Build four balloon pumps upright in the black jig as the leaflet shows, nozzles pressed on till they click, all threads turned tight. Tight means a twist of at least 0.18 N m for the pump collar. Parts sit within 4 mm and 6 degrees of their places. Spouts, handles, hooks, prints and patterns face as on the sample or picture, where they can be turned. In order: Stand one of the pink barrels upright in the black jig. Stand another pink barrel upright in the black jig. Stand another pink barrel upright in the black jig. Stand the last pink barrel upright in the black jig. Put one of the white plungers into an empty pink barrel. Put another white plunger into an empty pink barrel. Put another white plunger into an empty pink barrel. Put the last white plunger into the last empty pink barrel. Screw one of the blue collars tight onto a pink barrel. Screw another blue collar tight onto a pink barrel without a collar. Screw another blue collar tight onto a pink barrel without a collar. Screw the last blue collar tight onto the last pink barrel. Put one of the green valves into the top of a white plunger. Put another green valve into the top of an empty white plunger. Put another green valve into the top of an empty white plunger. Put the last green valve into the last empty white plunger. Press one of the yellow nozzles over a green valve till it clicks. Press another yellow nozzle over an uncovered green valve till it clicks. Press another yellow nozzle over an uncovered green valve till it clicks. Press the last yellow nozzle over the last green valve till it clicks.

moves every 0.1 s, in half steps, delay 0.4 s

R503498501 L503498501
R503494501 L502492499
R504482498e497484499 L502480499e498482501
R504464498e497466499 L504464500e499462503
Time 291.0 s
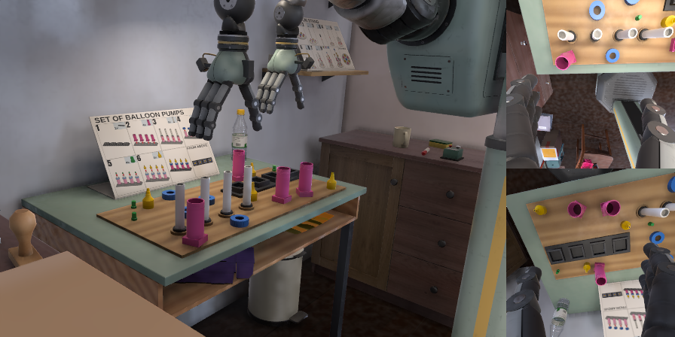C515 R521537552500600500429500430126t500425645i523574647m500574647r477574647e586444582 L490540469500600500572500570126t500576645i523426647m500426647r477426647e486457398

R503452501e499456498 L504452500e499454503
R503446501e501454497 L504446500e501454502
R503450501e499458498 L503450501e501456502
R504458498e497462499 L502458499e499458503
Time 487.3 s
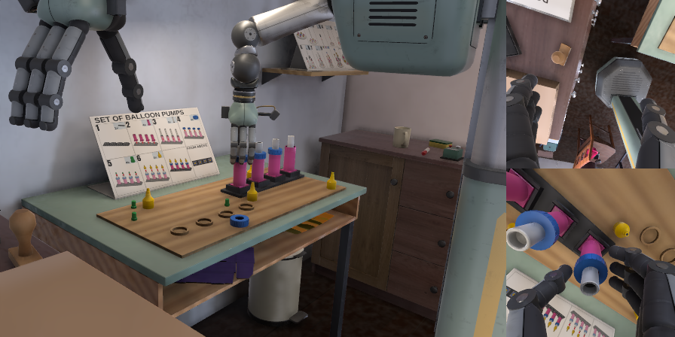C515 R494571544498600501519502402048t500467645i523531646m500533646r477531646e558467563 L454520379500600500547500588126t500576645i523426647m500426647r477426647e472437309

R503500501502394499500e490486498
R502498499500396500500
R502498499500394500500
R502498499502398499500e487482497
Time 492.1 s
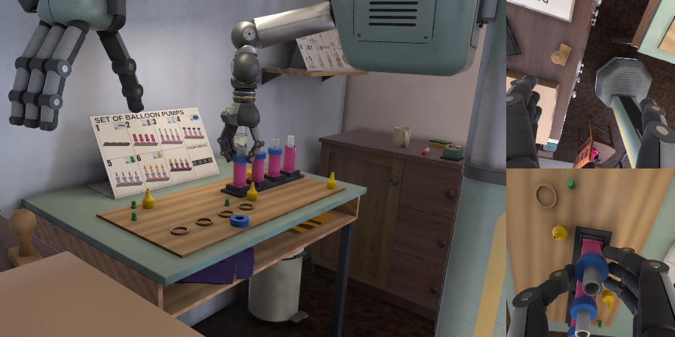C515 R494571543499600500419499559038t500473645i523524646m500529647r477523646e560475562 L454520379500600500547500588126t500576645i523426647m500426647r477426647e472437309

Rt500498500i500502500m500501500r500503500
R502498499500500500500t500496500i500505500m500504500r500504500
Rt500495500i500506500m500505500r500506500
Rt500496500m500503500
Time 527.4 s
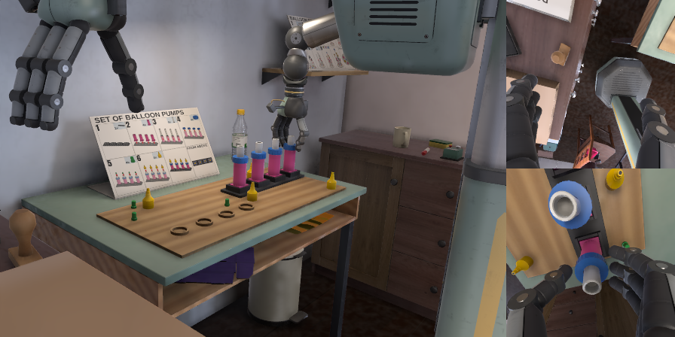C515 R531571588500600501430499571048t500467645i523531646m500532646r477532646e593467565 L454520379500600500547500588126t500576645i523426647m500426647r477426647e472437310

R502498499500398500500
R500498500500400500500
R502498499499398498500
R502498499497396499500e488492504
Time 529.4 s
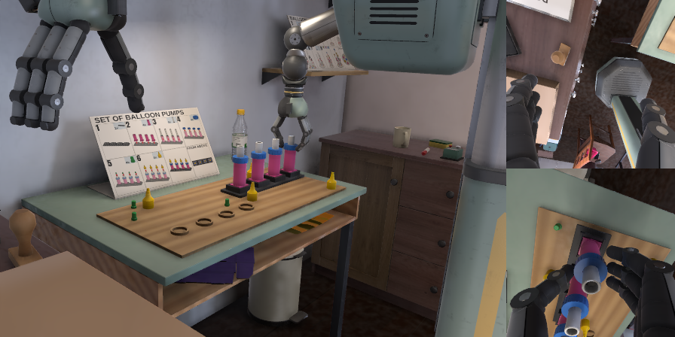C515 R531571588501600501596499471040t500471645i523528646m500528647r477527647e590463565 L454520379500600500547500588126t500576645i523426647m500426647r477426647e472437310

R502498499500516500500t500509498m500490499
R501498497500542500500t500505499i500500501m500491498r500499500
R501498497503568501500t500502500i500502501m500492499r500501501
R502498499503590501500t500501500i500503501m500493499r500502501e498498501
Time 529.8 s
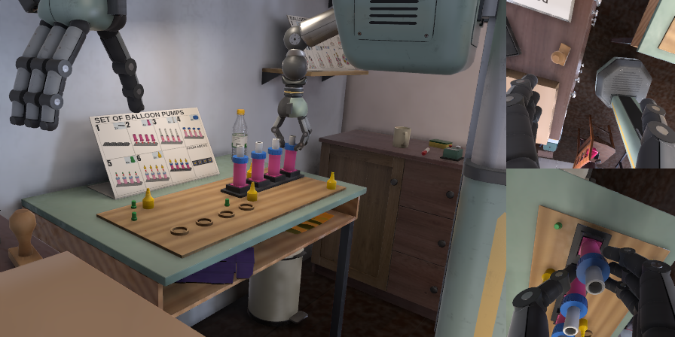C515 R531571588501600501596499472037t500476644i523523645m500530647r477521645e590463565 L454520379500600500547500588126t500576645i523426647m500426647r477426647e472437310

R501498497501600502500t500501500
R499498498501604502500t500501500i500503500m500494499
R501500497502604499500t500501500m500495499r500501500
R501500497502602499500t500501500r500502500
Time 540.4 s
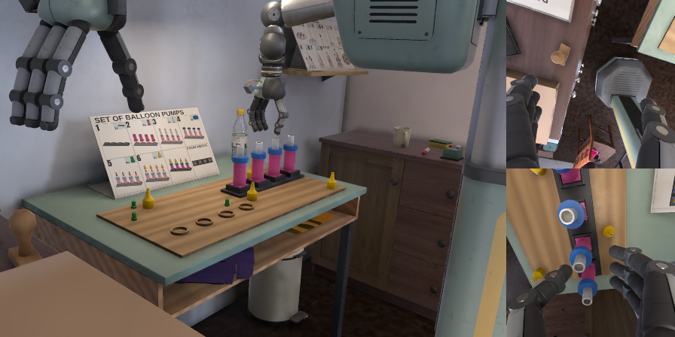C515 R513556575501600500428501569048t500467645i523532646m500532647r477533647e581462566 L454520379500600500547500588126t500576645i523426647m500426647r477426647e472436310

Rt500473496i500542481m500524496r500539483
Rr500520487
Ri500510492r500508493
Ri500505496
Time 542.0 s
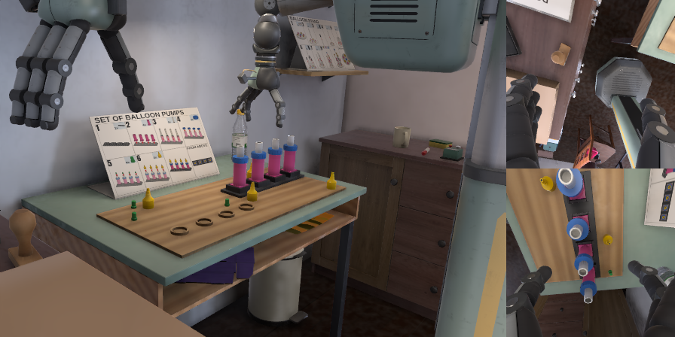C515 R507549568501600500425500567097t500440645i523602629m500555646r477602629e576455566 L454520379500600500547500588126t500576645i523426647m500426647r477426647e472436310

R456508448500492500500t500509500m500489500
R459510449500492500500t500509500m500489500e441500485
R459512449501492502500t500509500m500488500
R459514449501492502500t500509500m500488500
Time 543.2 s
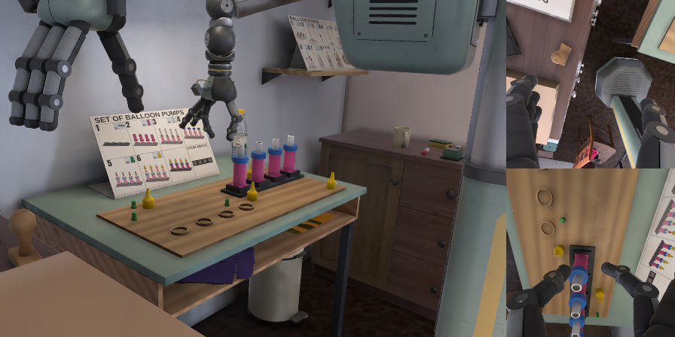C515 R478556534501600500414501551037t500467645i523602629m500521647r477602629e541457557 L454520379500600500547500588126t500576645i523426647m500426647r477426647e472437309

R460518451499492503500t500503499m500499500r500500501
R460518451501492502500t500507498i500499500m500494498r500496504
R461518452501492502500t500501500i500502498m500504501r500499500
R460522451500490500500t500500501i500502498r500501499e453512450
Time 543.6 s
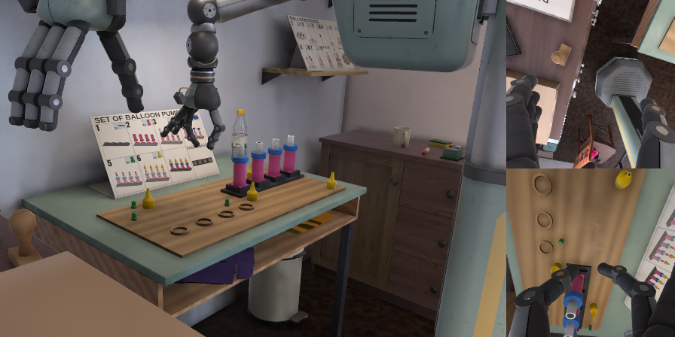C515 R468560522501600500411501546021t500476645i523602629m500514645r477602629e529459549 L454520379500600500547500588126t500576645i523426647m500426647r477426647e472436309

R461522452500492500500i500503498r500502498e452514448
R461522452501492502500e459516449
R461524452499492503500i500504497e458520447
R461524452499492503500i500505496
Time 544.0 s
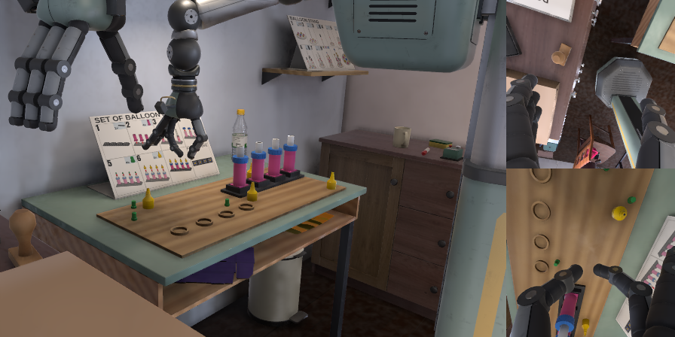C515 R459564511500600500408501540012t500481643i523597634m500511644r477600631e519463541 L454520378500600500547500588126t500576645i523426647m500426647r477426647e472436309

R462528454500492500500
R463530458500492500500
R465532457501492502500
R471532463501494502500
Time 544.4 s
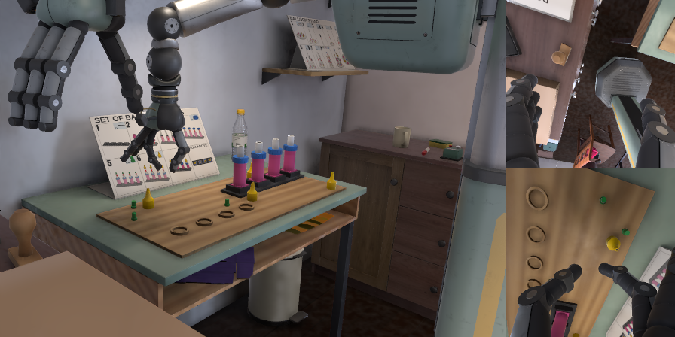C515 R450570500500600499406501534021t500479645i523599632m500518646r477602629e510466530 L454520378500600500547500588126t500576645i523426647m500426647r477426647e472436309

R477532471499496503500
R486528480
R491524487501498502500
R496520493
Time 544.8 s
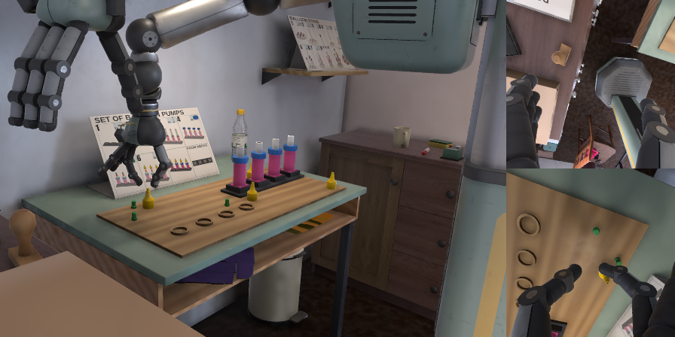C515 R441577490501600499404501528021t500479645i523602629m500518646r477602629e502472516 L454520378500600500547500588126t500576645i523426647m500426647r477426647e472436310

R499516498
hold
hold
hold
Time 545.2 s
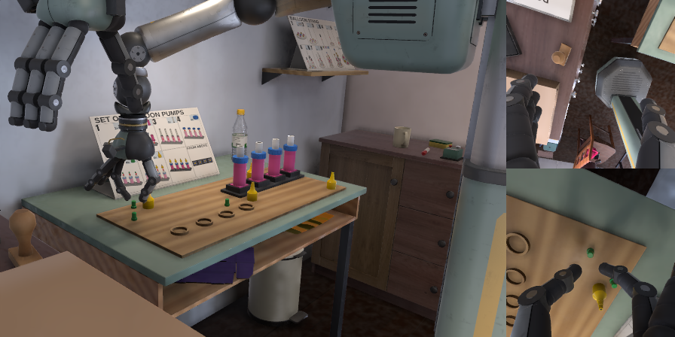C515 R437584485500600499404501526021t500479645i523603629m500518646r477602629e499477506 L454520379500600500547500588126t500576645i523426647m500426647r477426647e472436310

hold
hold
R505498502
hold
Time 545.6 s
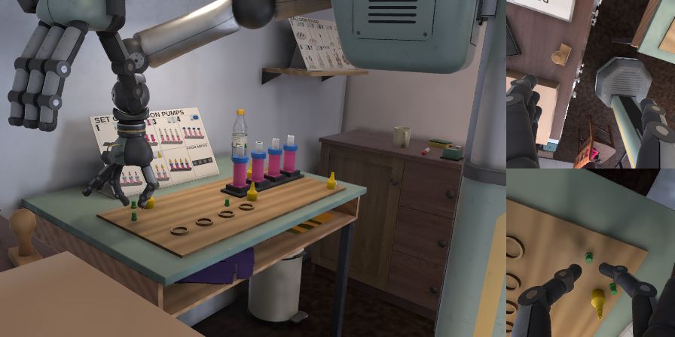C515 R437586485500600500403500526021t500479645i523603629m500518646r477602629e499479504 L454520378500600500547500588126t500576645i523426647m500426647r477426647e472436310

hold
hold
R504506498
R505516497t500501500m500499500
R505522497t500504500m500496500
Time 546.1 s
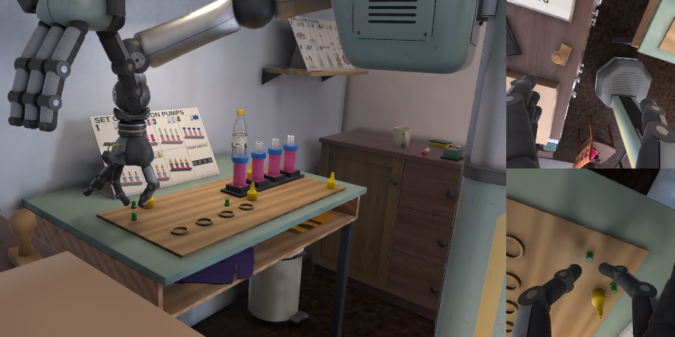C515 R437586485500600500403500526021t500479645i523603629m500518646r477602629e499479505 L454520378500600500547500588126t500576645i523426647m500426647r477426647e472436310

R502522499
R502518499497500499500t500504500m500496500
R503512501t500504500m500496500
R504504503500498500500t500504500m500496500
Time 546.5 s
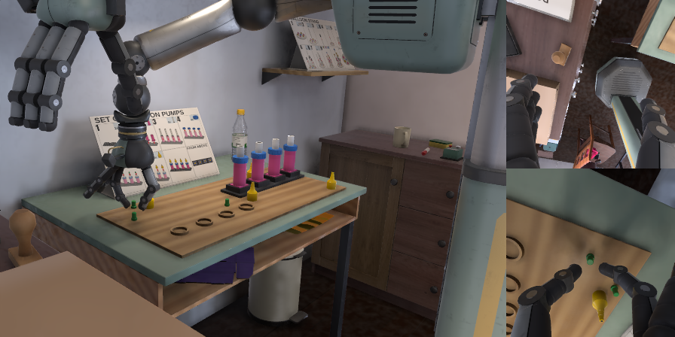C515 R437589484500600500403500526021t500480645i523603629m500518646r477602629e499481503 L454520378500600500547500588126t500576645i523426647m500426647r477426647e472436310

R504500500t500504500m500496500
Rt500502499i500499501m500497499r500499501
Rt500502499i500497503m500496498r500495504
Rt500503499i500495504m500495498r500494505
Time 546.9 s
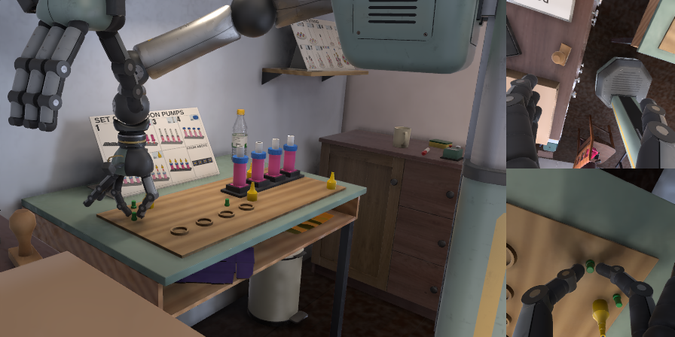C515 R437593484501600498403501526011t500484645i523603629m500513646r477602629e499483501 L454520378500600500547500588126t500576645i523426647m500426647r477426647e472436310

Ri500495504r500494505
Rm500496499r500495504
Ri500495504r500495504
R504496503i500495504r500495503
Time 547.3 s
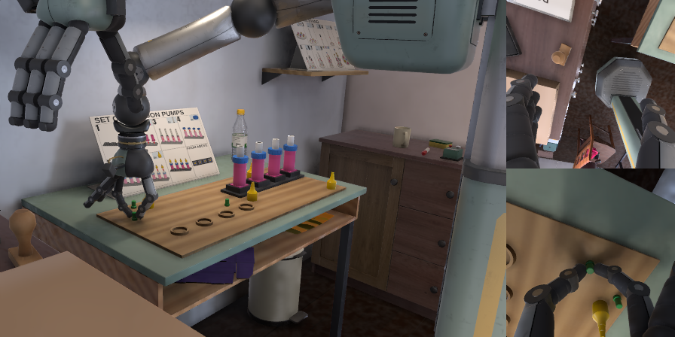C515 R437593484501600499403501525007t500486644i523601631m500511646r477600631e499483501 L454520378500600500547500588126t500576645i523426647m500426647r477426647e472436310

R506482504
R510464506
R520444517500502500500
R531430531
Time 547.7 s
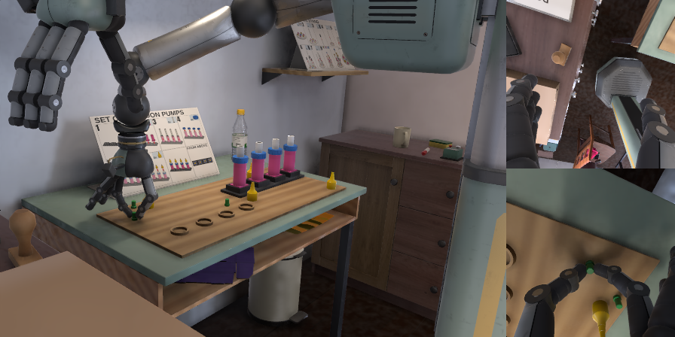C515 R437593484501600499403501525007t500486644i523596635m500511646r477594636e499483501 L454520378500600500547500588126t500576645i523426647m500426647r477426647e472436310

R544426548
R555432557e536450587
R562442563e544454583
R566448566e553464581
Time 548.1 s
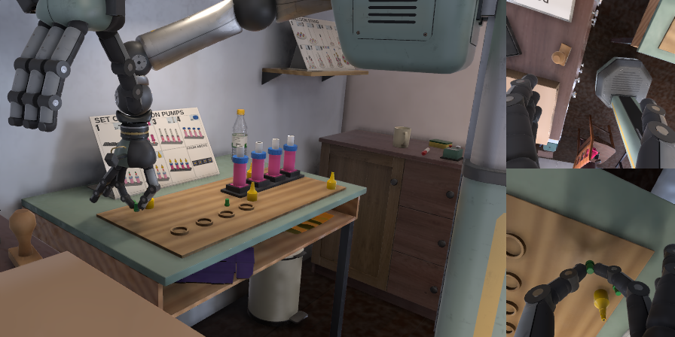C515 R439586486501600499403501526007t500486644i523592637m500511646r477591638e500478508 L454520378500600500547500588126t500576645i523426647m500426647r477426647e472436310

R568454569e558470576
R569460573e561470570
R570464575e568474565
R569466573e570476559
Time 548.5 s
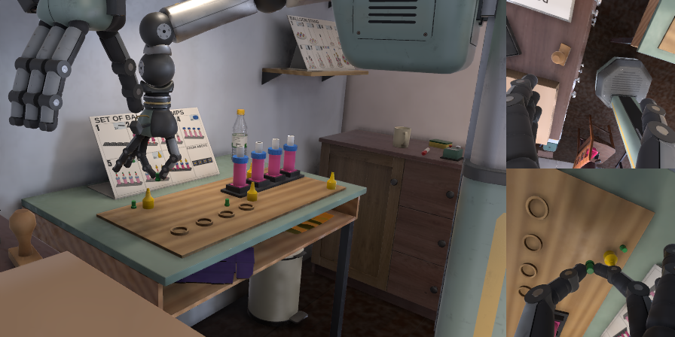C515 R451569500500600499403500526007t500487644i523592638m500511646r477591638e513466533 L454520379500600500547500588126t500576645i523426647m500426647r477426647e472436309

R571470572e573478553
R569472573e575480548
R571472576e579482543
R570474575e579484537
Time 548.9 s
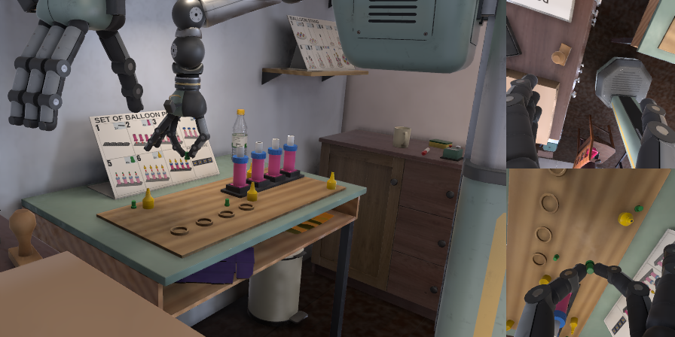C515 R464562514500600499403500526007t500487644i523592638m500511646r477591638e524460545 L454520379500600500547500588126t500576645i523426647m500426647r477426647e472436309

R571476576
R573478575
R570480575
R573482575
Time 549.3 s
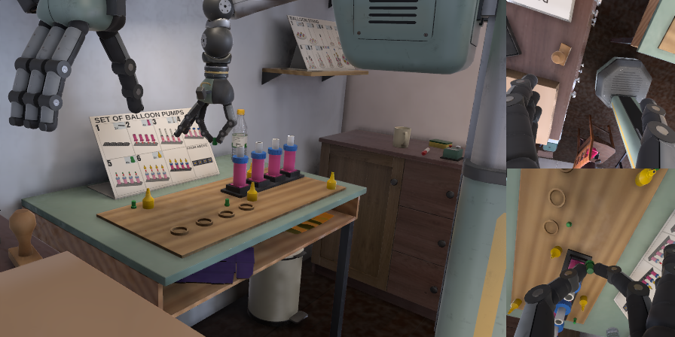C515 R479555530500600499403500526007t500487644i523592638m500511646r477591638e542456557 L454520379500600500547500588126t500576645i523426647m500426647r477426647e472437309

R571486576
R573492575500500500500e575498507
R570502575e569500504
R567510572e563506502
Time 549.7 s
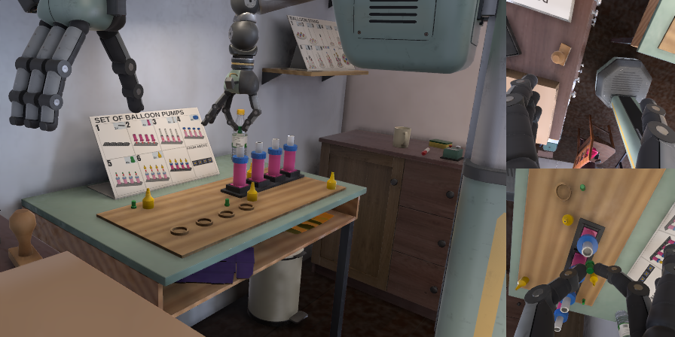C515 R494551547500600499403500526007t500487644i523592638m500511646r477591638e561454564 L454520379500600500547500588126t500576645i523426647m500426647r477426647e472436309

R554522556
R537532540
R519532520
R507522505
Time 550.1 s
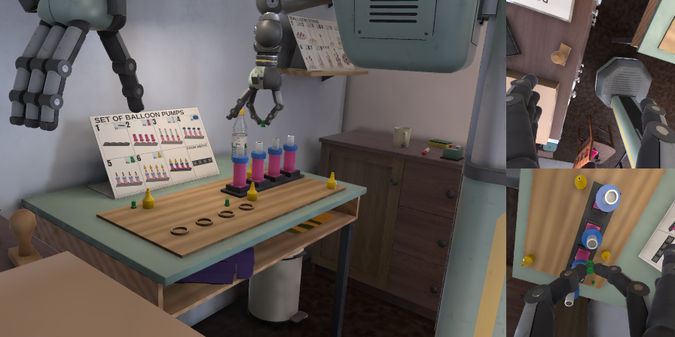C515 R510549565499600499403500526007t500487644i523592638m500511646r477591638e579454566 L454520379500600500547500588126t500576645i523426647m500426647r477426647e472436310

R503510501
hold
hold
hold
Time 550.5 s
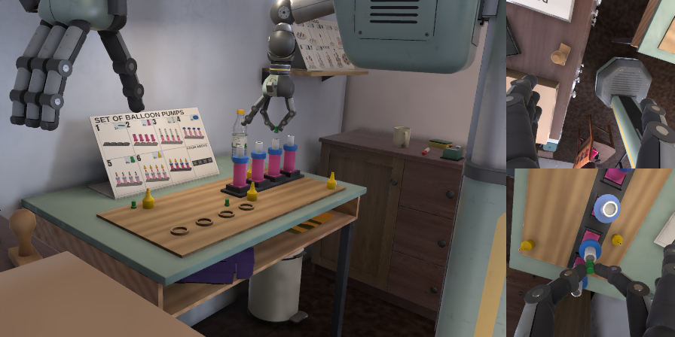C515 R518555574500600499403500526007t500487644i523592638m500511646r477591638e586457566 L454520379500600500547500588126t500576645i523426647m500426647r477426647e472436310

hold
R501498497
R500498496
hold
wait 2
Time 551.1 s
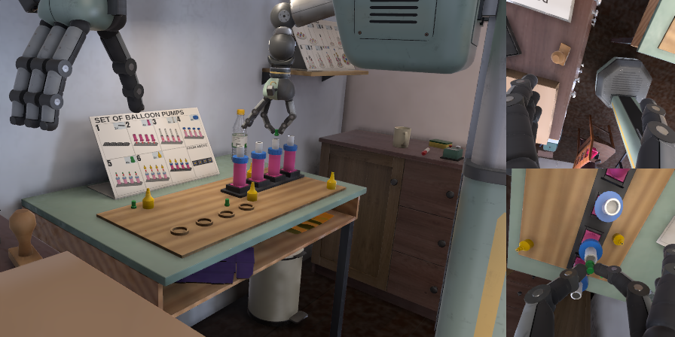C515 R518557574500600499403500526007t500487644i523592638m500511646r477591638e586457566 L454520379500600500547500588126t500576645i523426647m500426647r477426647e472436310

R500506500501500502500
R500512500
R502512499
R500512500
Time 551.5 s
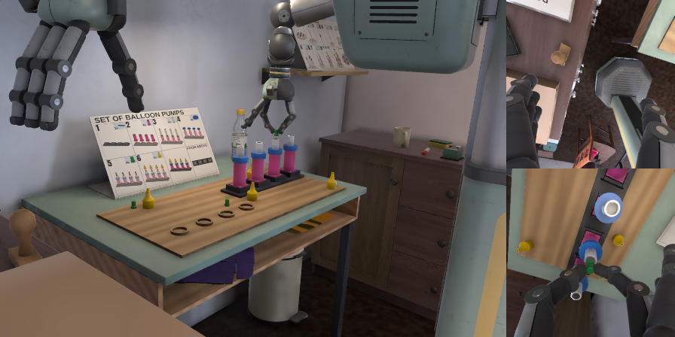C515 R518557574500600499403500526007t500487644i523592638m500511646r477591638e586457566 L454520379500600500547500588126t500576645i523426647m500426647r477426647e472436310

R500512500
R501510497i500501499m500497499
Rt500501500i500501500m500499500
Rt500499500m500501500
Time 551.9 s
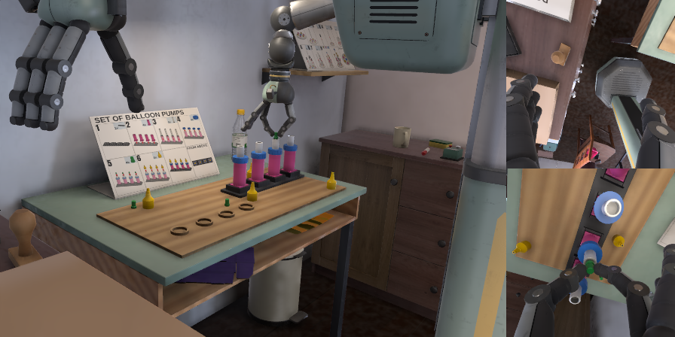C515 R518559574499600500403499526007t500487644i523592638m500511646r477591638e585458566 L454520379500600500547500588126t500576645i523426647m500426647r477426647e472436310

R502500499
Rt500499500i500499501m500501500
Rt500498500m500502500
Rt500496500m500504500
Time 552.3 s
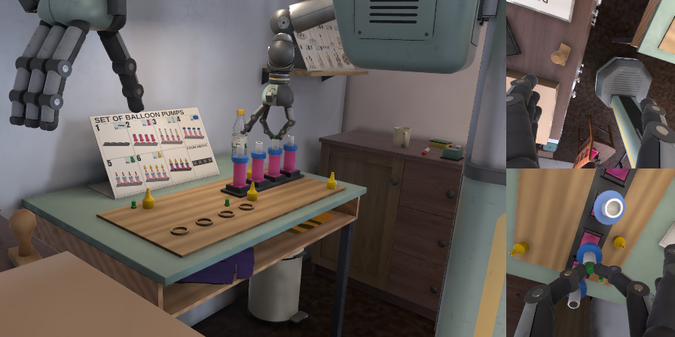C515 R518561574499600500403499526007t500486645i523593637m500511646r477591638e585458566 L454520379500600500547500588126t500576645i523426647m500426647r477426647e472436310

Rt500493500i500503498m500508500r500504498
Rt500492500i500505496m500506500r500508495
Rt500493500r500509494
Rt500494500i500504497r500506495
